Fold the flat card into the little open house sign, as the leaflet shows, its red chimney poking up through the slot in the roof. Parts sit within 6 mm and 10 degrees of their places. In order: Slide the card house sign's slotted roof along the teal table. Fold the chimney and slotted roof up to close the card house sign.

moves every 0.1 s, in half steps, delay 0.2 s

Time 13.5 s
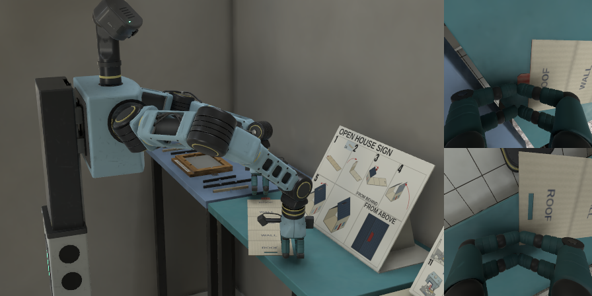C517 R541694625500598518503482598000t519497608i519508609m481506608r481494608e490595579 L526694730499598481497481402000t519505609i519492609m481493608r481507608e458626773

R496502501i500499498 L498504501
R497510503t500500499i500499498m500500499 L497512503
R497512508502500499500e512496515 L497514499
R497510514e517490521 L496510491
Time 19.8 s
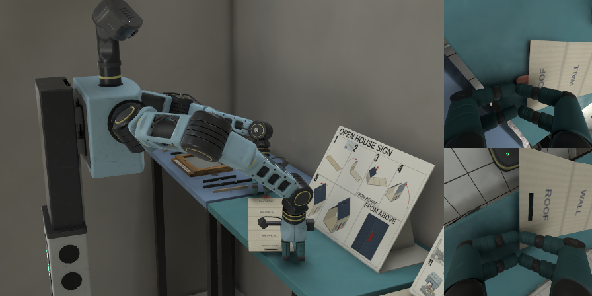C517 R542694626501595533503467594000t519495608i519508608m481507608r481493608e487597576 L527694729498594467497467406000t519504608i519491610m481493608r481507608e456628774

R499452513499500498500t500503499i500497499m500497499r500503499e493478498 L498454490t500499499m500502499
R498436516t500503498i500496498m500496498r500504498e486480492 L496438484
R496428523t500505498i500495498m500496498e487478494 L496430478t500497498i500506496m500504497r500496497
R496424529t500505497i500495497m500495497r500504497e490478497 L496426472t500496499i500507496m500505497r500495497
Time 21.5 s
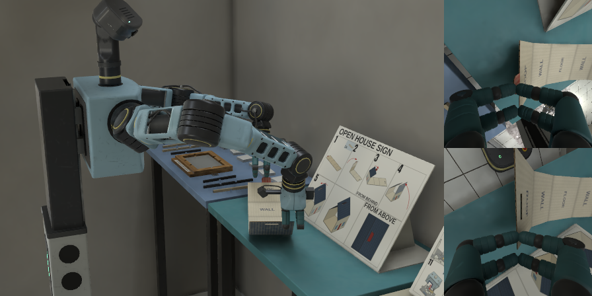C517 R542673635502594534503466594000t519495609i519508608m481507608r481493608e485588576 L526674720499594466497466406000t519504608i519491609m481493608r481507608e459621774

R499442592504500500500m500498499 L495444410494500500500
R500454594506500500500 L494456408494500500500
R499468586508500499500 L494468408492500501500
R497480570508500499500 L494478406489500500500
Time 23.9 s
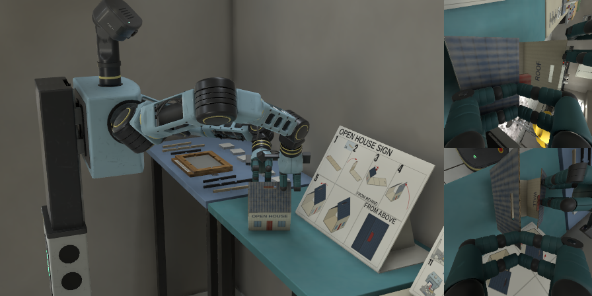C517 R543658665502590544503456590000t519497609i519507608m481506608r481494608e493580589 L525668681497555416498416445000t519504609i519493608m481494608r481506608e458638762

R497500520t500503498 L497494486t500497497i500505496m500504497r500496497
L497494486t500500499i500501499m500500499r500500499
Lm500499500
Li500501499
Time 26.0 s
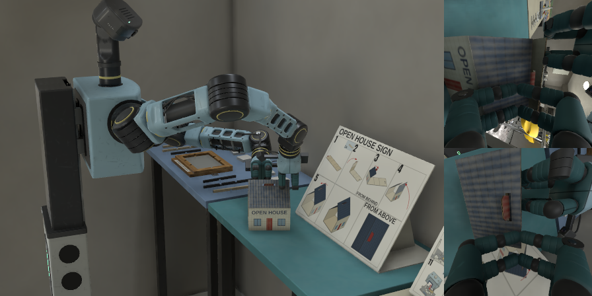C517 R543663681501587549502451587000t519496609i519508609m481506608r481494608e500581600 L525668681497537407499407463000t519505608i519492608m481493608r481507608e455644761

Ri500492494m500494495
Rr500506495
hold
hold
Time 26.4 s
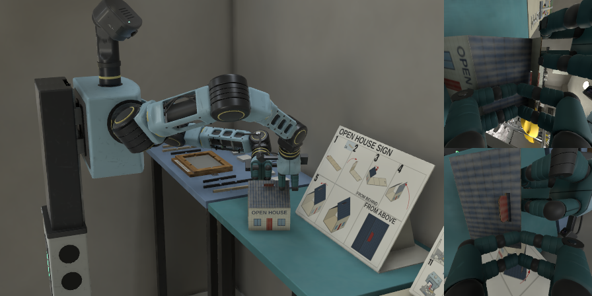C517 R543664682501587549502451587000t519496608i519508609m481506608r481494608e500581601 L525668681497537407499407463000t519505608i519492608m481493608r481507608e455644761

Rt500503497i500493495m500495496r500505496 L499498503
R496500501t500499499i500497497m500499498r500501498 L498496505
R496498501t500489501i500507500m500509501r500491501 L498494507
R496494501t500492501i500505500m500506501r500494501 L497490510
R497482497t500485501i500517501m500517501r500483501 L496484519t500498500i500502499
R498468488t500486501i500516501m500514501r500486501 L496474529t500499500i500501499r500499499
R496446463i500511501e479494461 L497456553t500504501i500497500m500497500r500503500
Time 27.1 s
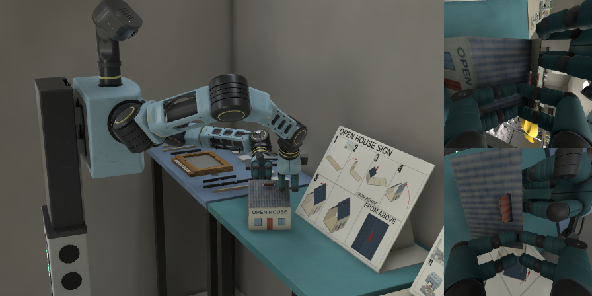C517 R543664682501587549502451587006t519489609i519511608m481511608r481489608e500581601 L525668682497537407499407463000t519505608i519492608m481493608r481507608e455643761

R495430438 L498442574t500512501i500488501m500488501r500512501
R494428412 L498436591t500519501i500483501m500483501r500517501
R496438405m500501500 L498440595t500516500m500485501r500515501
R495458427500498500500 L496458572498502501500
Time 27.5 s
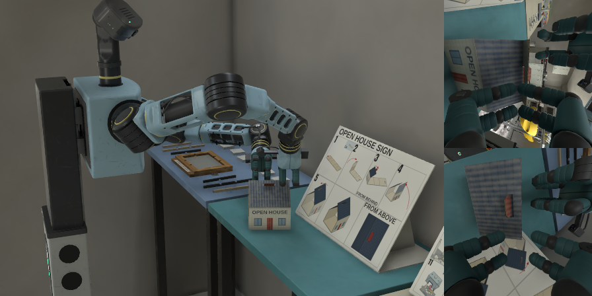C517 R543657678501587549502451587033t519475610i519525610m481524609r481476609e497579596 L525662689498537407499407463005t519509609i519489609m481490609r481510609e454642766

Lt500503500i500497500
hold
L498496507
hold
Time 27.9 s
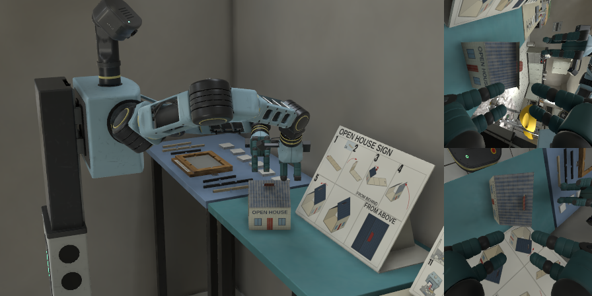C517 R543649665502587550502450587034t519475610i519525610m481525609r481475609e490580585 L525655701497536407499407464034t519525609i519475609m481476610r481524610e453638772

hold
R496498500
hold
hold
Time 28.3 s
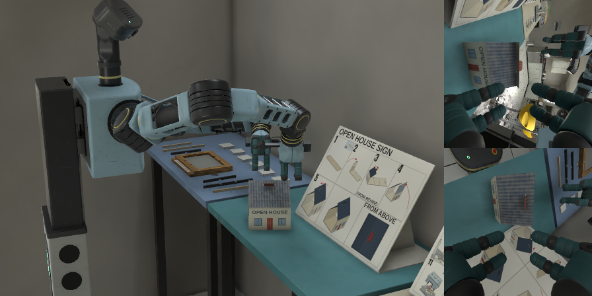C517 R543649665501587550502450587034t519475610i519525610m481525609r481475609e490580585 L526654702497536407499407464034t519525610i519475609m481475610r481525610e453638772

hold
hold
hold
hold
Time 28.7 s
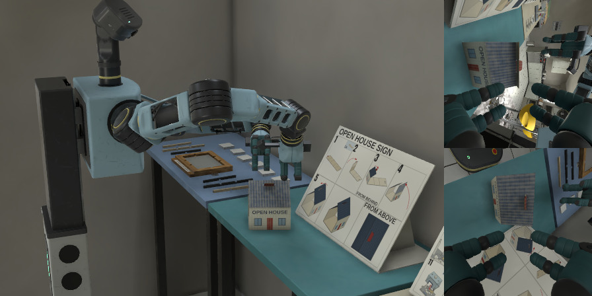C517 R543649665501587550502450587034t519475610i519525610m481525609r481475609e490580585 L526654702497536407499407464034t519525610i519475609m481475610r481525610e453638772

hold
hold
hold
hold
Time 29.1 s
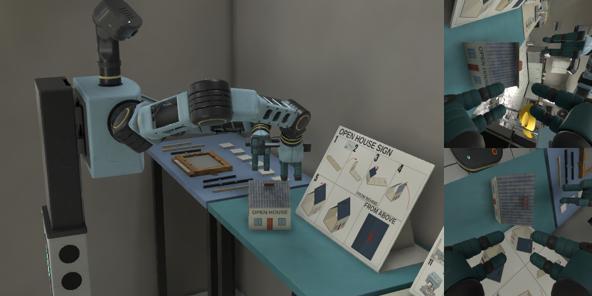C517 R543649665501587550502450587034t519475610i519525610m481525609r481475609e490580585 L526654702497536407499407464034t519525610i519475609m481475610r481525610e453638772

done
